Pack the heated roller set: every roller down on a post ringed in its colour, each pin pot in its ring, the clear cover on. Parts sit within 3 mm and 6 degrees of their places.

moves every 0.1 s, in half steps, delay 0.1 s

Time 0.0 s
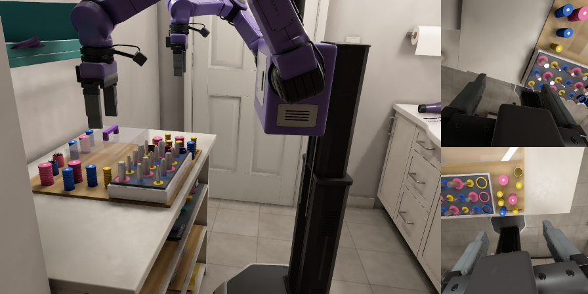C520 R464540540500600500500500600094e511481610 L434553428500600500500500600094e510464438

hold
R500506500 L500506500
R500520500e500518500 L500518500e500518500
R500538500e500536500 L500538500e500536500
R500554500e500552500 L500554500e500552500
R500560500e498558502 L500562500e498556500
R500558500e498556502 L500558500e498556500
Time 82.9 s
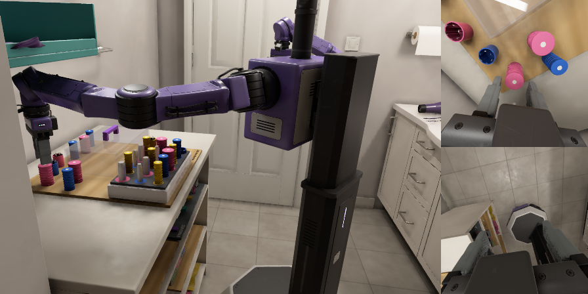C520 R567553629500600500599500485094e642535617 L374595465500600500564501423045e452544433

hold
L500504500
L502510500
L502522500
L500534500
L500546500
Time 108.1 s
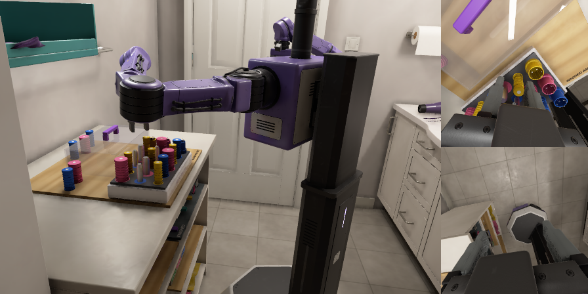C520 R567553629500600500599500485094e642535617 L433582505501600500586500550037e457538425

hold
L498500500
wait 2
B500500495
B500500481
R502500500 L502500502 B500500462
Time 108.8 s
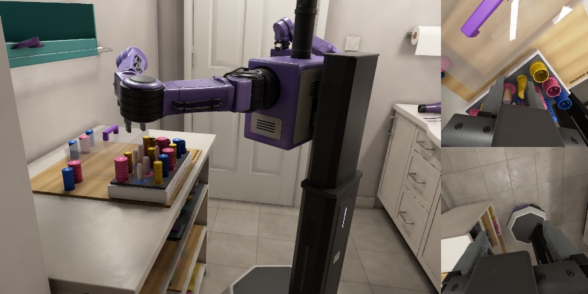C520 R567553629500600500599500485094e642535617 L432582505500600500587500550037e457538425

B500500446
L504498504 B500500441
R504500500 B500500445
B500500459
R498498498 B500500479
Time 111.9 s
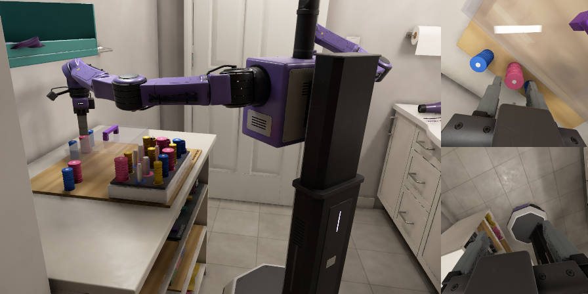C520 R594553627500600500594500465094e664535600 L377595531500600500540500408045e438544473

hold
L500506500
L500514500
L500524498
L500532500
L500534500
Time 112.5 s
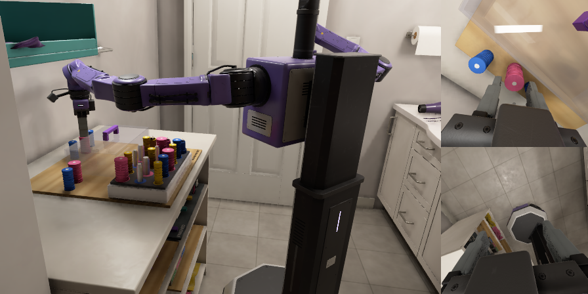C520 R594553627500600500594500465094e664535600 L377596531500600500540500408045e438544473

L500532500
L500522500
L500514500
hold
hold
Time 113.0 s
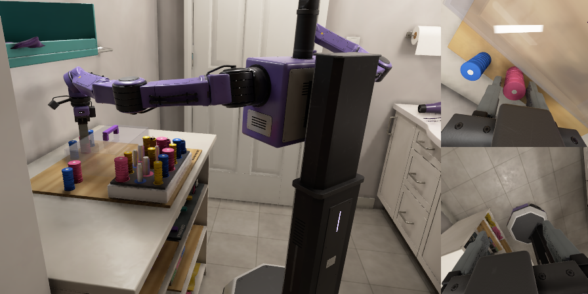C520 R594553627500600500594500465094e664535600 L377602531500600500540500408045e438546473

hold
L500500500500500500485
hold
hold
hold
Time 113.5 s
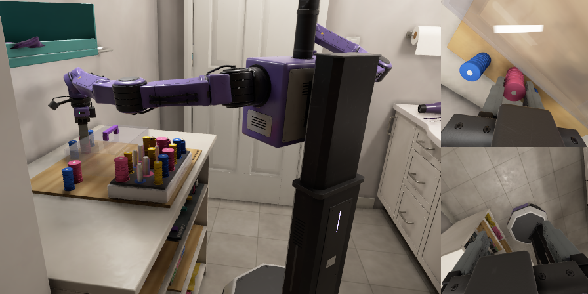C520 R594553627500600500594500465094e664535600 L377603531500600500540500408035e438546473

L500490498500490500500
L500472494500476500492
L504438502500462500500
L509404518500454500500e497478514
L522380539500452500500e497468522
L539374554500452500500e497466526
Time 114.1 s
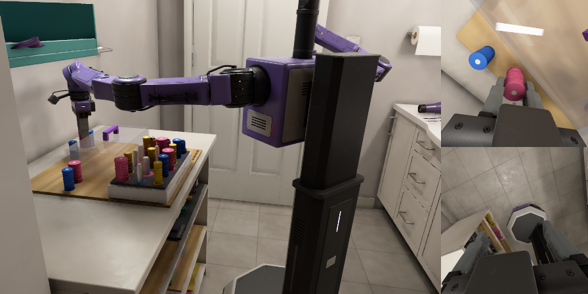C520 R594553627500600500594500465094e664535600 L377595531500600500555500417035e438543473

L566388553500464500500
L596414545500484500500
L621444522500508498500
L636466496500526498500
L636484464500534498500
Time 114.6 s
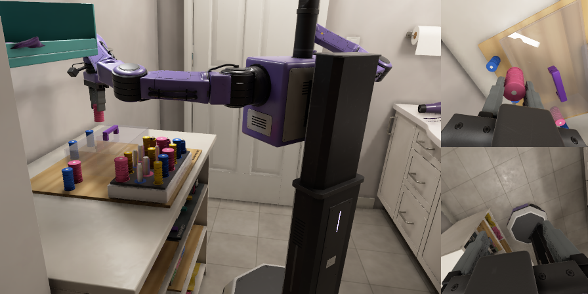C520 R594553627500600500594500465094e664534600 L392574541499600500571501430035e438537472

L625494434500536496500
L611502405498532496500
L595504386498528496500
L582508374498520498500
L572510367498514498500
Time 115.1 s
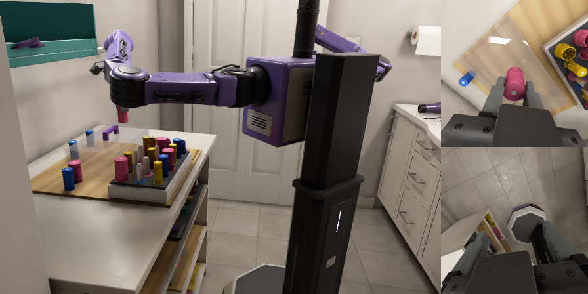C520 R594553627500600500594500465094e664534600 L416571527499600501553501415035e444537450

L566512369
Re498500500 L562512375498500496500e595504388
L561514389500496496500
L559516403500494498500
L556514423500494498500
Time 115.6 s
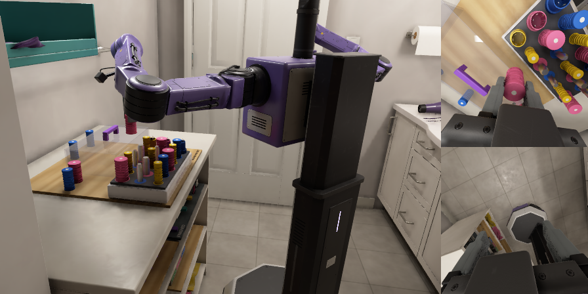C520 R594553627500600500594500465094e664534600 L428573504499600500549501413035e461538426

L551514442498494498500
L540510464498494498500
hold
L510504492
hold
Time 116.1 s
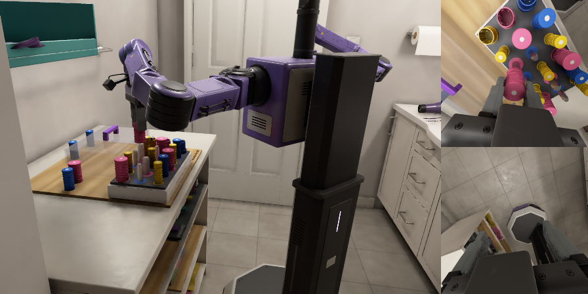C520 R594553627500600500594500465094e664534600 L439576490500600500553500415035e474539416

hold
hold
L500504498
L500510498
L500522498
L500534500
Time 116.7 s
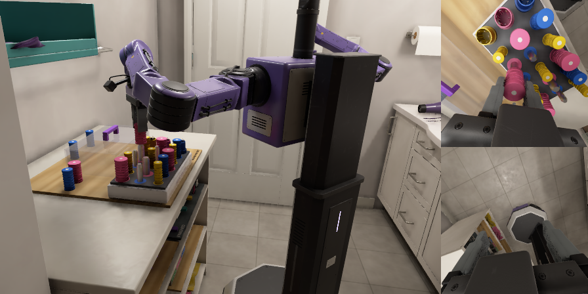C520 R594553627500600500594500465094e664534600 L439577490500600500553500415035e474539416

L500546500
L500554500
L500556500
L500550500
L500536500
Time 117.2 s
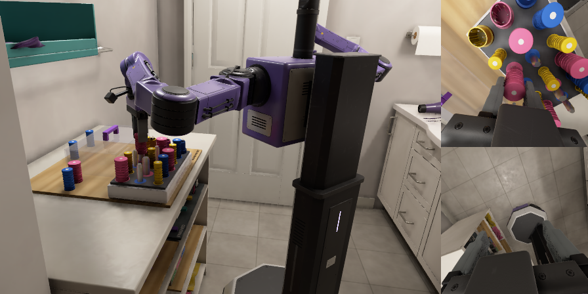C520 R594553627500600500594500465094e664534600 L439585490500600500553500415035e476542415

L500524500
L500514500
L500506500500500500510
L500502500500500500506
hold
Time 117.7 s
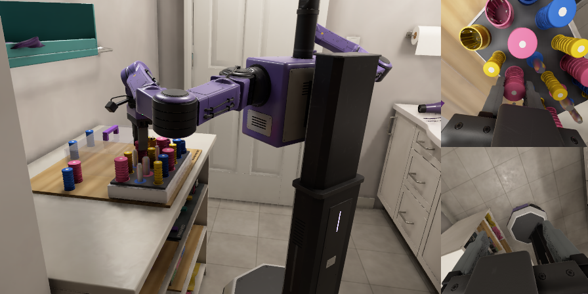C520 R594553627500600500594500465094e664534600 L439591490500600500553500415039e476543415

hold
L500498498500502500500
L498480496500510500500
L494460496500518500500
L488444501500520500500
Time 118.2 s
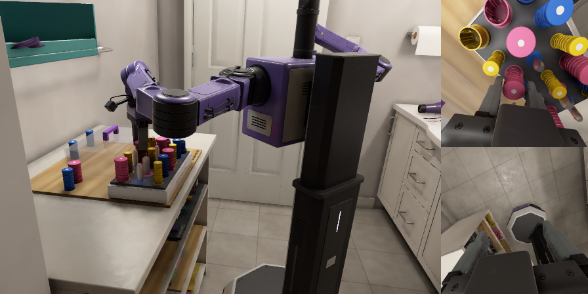C520 R594553627500600500594500465094e664534600 L439591489500600500552500415041e476543415

L479438511500516500500
L462448538500502500500
L443464565500488500497
L427486595500480500500
L421502610500476500500
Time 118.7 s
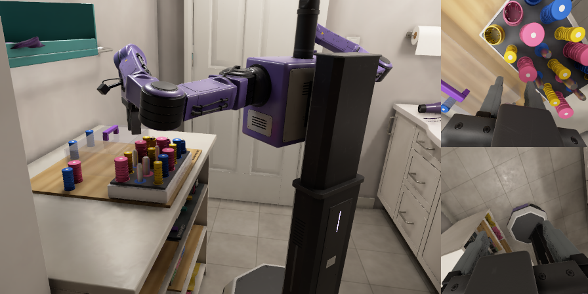C520 R594553627500600500594500465094e664534600 L432579496500600500547500412038e469540419

L418512620500478500500
L420514624500482502500
L420514624502488502500
L420514622502492502500
L419512614502494502500
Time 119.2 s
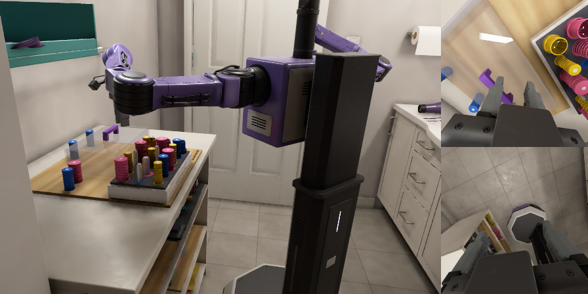C520 R594553627500600500594500465094e664534600 L417581518501600499558499418038e448538441

L417510602500494502500
L416508580
L413506554502496502500
L409510522502496504500
L406514494e492508542
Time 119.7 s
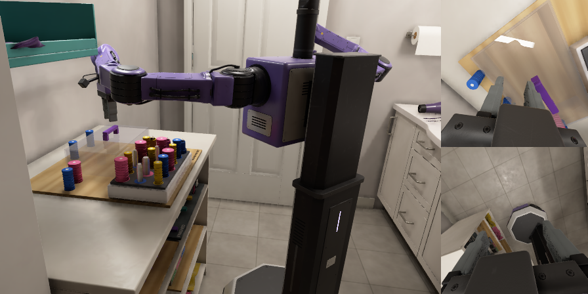C520 R594553627500600500594500465094e664534600 L401583538501600499561499421038e439537464

Re500500500 L407522470e495514528
L410530454500498502500
L417538440
L425542430500498502500
L439544425500498502500
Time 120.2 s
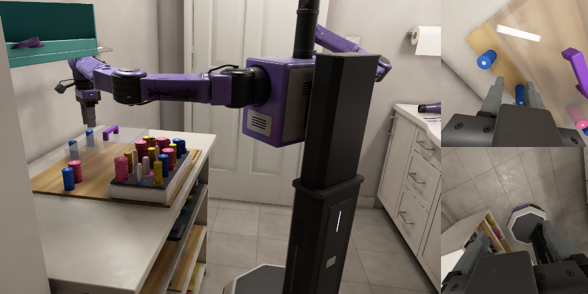C520 R594553627500600500594500465094e664534600 L381588532501600500562499422038e438539471

L456542422500496502500
L473528429
L487512437
L496502458
hold
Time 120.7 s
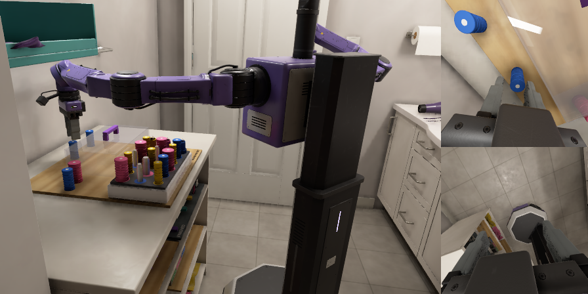C520 R594553627500600500594500465094e664534600 L373595519500600500564500423038e439541466

hold
hold
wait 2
L500506500
L498512502
L498524502
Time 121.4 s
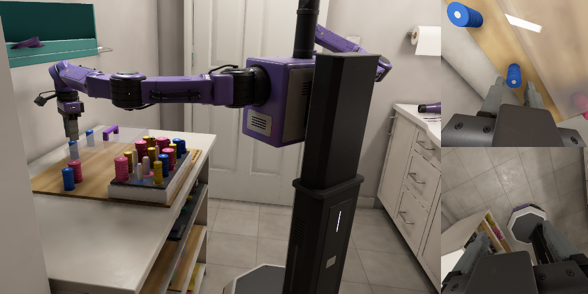C520 R594553627500600500594500465094e664534600 L373595516500600500564500423038e439541464

L498532502
L500536500
L500532498
L500522498
L500514500
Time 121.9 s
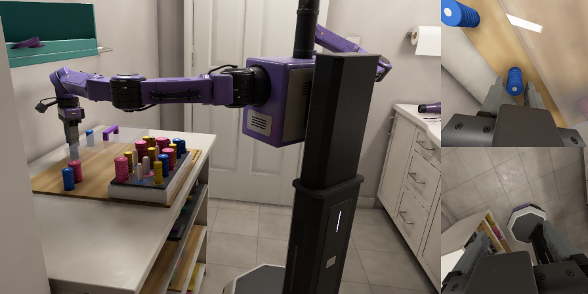C520 R594553627500600500594500465094e664534600 L373601516500600500564500423038e439542465

hold
hold
hold
L500500500500500500485
hold
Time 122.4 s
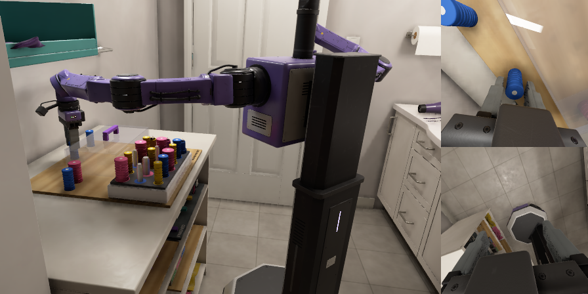C520 R594553627500600500594500465094e664534600 L373603516500600500564500423038e439542465

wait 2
L502496500500500500492
L502480502
L502458510
L504436536e497490524
L511422565500498500500e492488544
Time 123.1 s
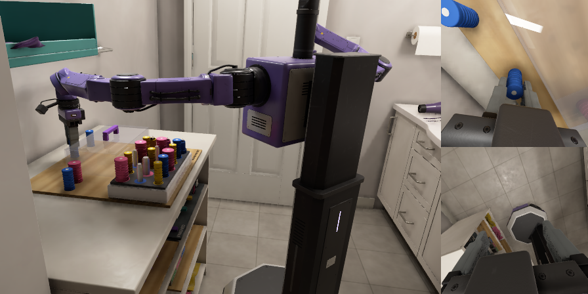C520 R594553627500600500594500465094e664534600 L373601516500600500564500423028e439542465

L522418589
L533416600500498500500
L559422597500498500500
L584428584
L611440559500496500500
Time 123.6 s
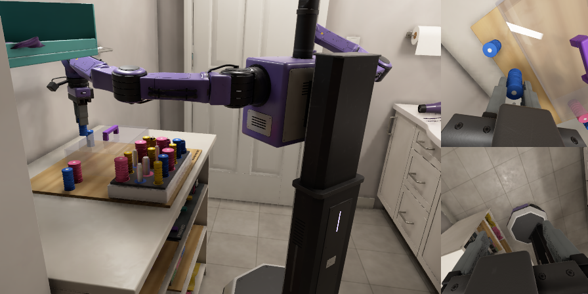C520 R594553627500600500594500465094e664534600 L378584533500600500565500424028e438538474

L629452532e504490456
L636464496500496498500
L634470462500494498500
L620478428500494496500
L607484401500494496500
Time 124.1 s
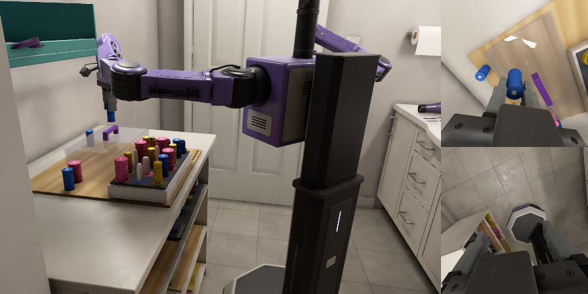C520 R594553627500600500594500465094e664534600 L403574539498600500566501425028e439535464

L592492382500494496500
L580498372498492498500
L570504367498492498500
L565508363498494498500
L559508361498494496500e597524386
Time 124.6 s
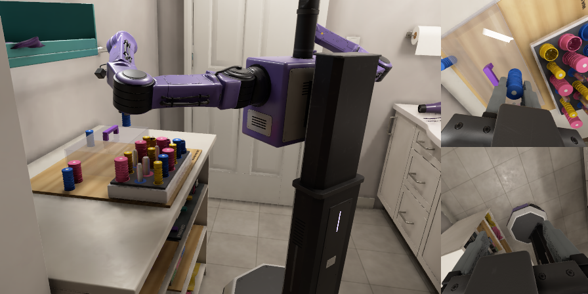C520 R594553627500600500594500465094e664534600 L421572516499600501570501429028e450538439

L555508358498494498500
L553506358498494498500
L552506364498494498500
L545514392
L538522426498496498500
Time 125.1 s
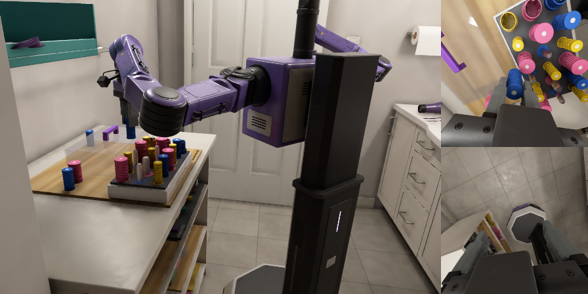C520 R594553627500600500594500465094e664534600 L432573488499600501573501432028e472544418

L524520461
hold
L504504494
hold
hold
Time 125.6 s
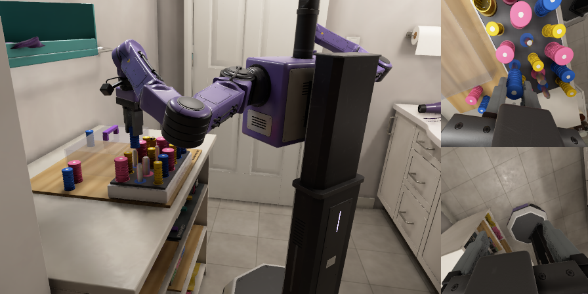C520 R594553627500600500594500465094e664534600 L437576478500600500574500433028e482547412

hold
hold
L498506500
L496512500
L496522500
L498532500
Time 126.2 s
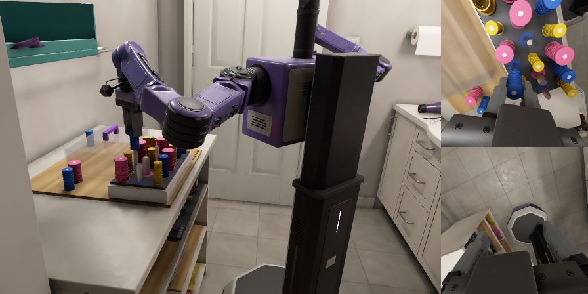C520 R594553627500600500594500465094e664534600 L437577478500600500574500433028e483547412

L500546500
L500554500
L500556500
L500550498e514538503
L500538500e510532502
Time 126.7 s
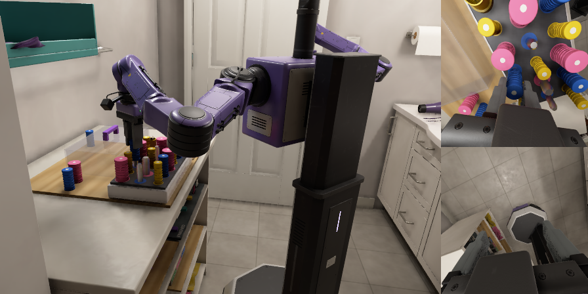C520 R594553627500600500594500465094e664534600 L437586478500600500574500433028e484552412

L500524500e508520500
L500514500
L500506500500500500510
L500502500500500500506
hold
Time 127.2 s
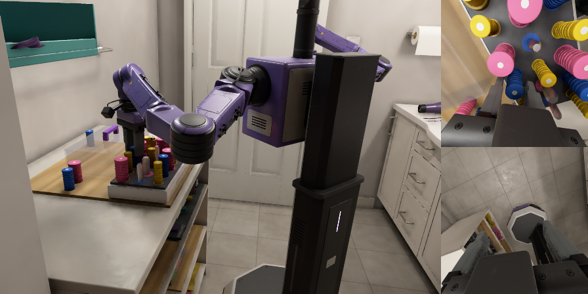C520 R594553627500600500594500465094e664534600 L437591478500600500574500433035e486556413

hold
L500496498
L500480496
L498460494500498500500
L494444506500500500500
L485438523500502500500
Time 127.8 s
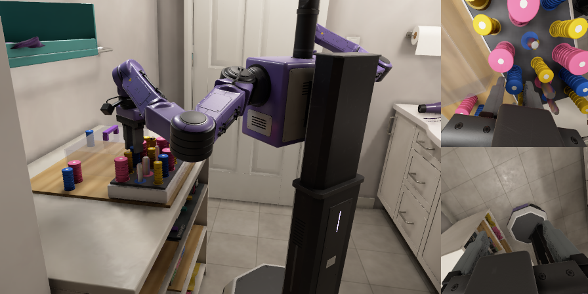C520 R594553627500600500594500465094e664534600 L437588477500600500575500433034e486554412

L463452552
L442470579
L425492603
L422506616500498500504
L426514625500496502500
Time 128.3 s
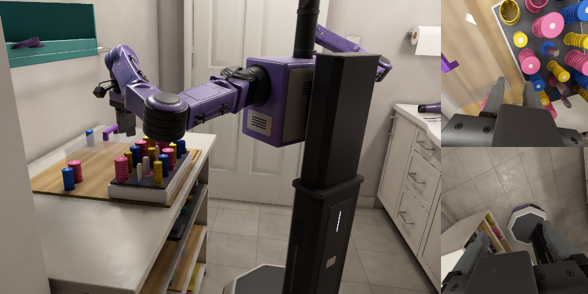C520 R594553627500600500594500465094e664534600 L427580490501600500574499433034e471546419

L434514631502494502500
L440512635502494502500
L443508637502494502500
L441506637502494502500
L438502635
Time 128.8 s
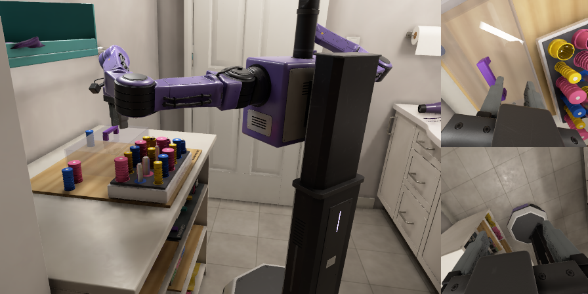C520 R594553627500600500594500465094e664534600 L415582515501600500576499435038e449539439

L424502625
L409506610
L390516587
L377526566500502502500
L370540548500504502500e490512626
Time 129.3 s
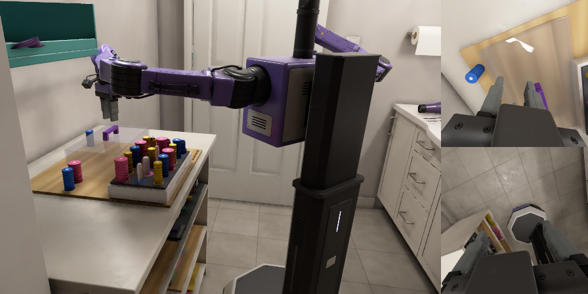C520 R594553627500600500594500465094e664534600 L397584541501600500577499436038e439533466

L374550536500506502500
L401554525502508504500
L433548515
L464532504
L482516499500502504500
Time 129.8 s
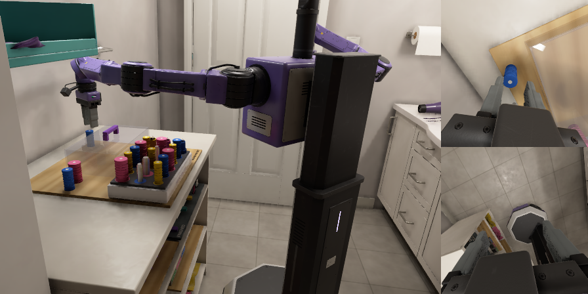C520 R594553627500600500594500465094e664534600 L377593548501600500574499433038e439536491

hold
hold
hold
hold
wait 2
L498498498
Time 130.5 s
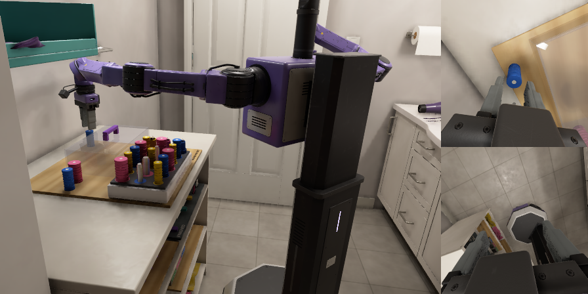C520 R594553627500600500594500465094e664534600 L376595548500600500574500433038e439537493

hold
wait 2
L500506500
L500514502
L500526502
L500534502
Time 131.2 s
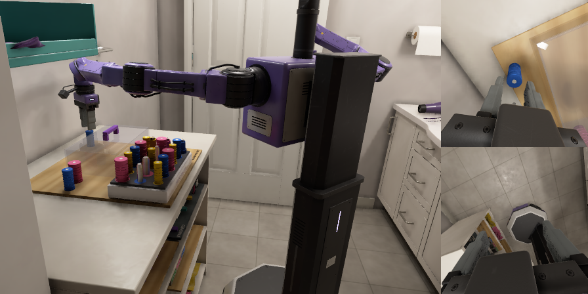C520 R594553627500600500594500465094e664534600 L375595548500600500574500433038e439538493

L500536500
L500532498
L500522498
L500514500
hold
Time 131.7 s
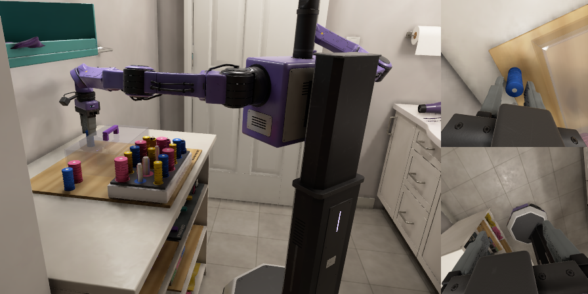C520 R594553627500600500594500465094e664534600 L375602548500600500574500433038e439540494

hold
hold
L502500498500500500485
hold
hold
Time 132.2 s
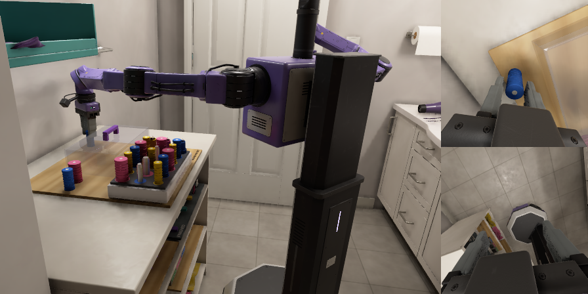C520 R594553627500600500594500465094e664534600 L375603548500600500574500433028e439540494

L500500500
L500496500500500500492
L500480498
L502456496500498500500
L510424490
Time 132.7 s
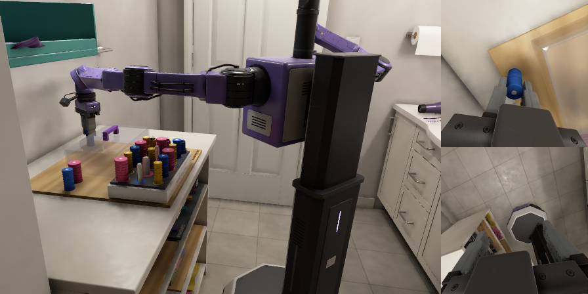C520 R594553627500600500594500465094e664534600 L375601548500600500574500433028e439540493

L525398487500496500500e494466454
L549386480500494498500
L571386475500494498500
L599406471500492498500
L620432468500492498500
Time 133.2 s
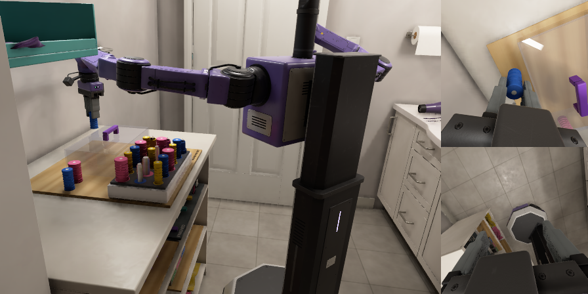C520 R594553627500600500594500465094e664534600 L383581545499600500576501435028e438533483

L636458464500490498500
L642472463500490498500
L644484459498490498500
L644488457498492496500
L644494455498492496500
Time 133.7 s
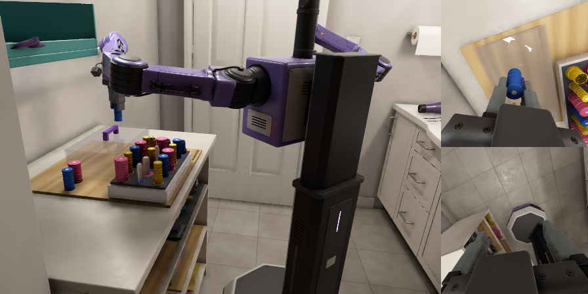C520 R594553627500600500594500465094e664534600 L410573537499600501580502441028e440531461

L644494455498492498500
L644498453498492498500
L638498454498492498500
L614500461
L585500472500496498500
